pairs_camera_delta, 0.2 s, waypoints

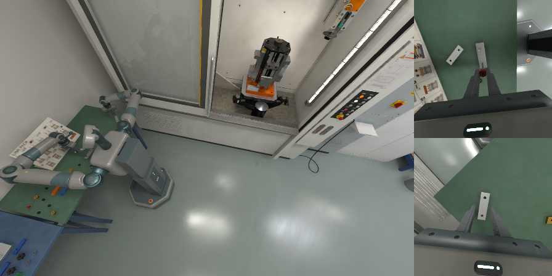R -1080 -254 1753, -5 52 85, -85 43 -31, 44. L -1207 127 1404, -6 53 85, 98 20 -6, 19. Base. Camera 1460, 5 -52 -85

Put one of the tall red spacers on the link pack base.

R: position x=+0 y=+0 z=+0 | L: position x=-1 y=+9 z=+15 rotation rx=+0.0 ry=+0.1 rz=+0.0 grip=-8 | base forward=+0 left=+0 turn_left=+0.0
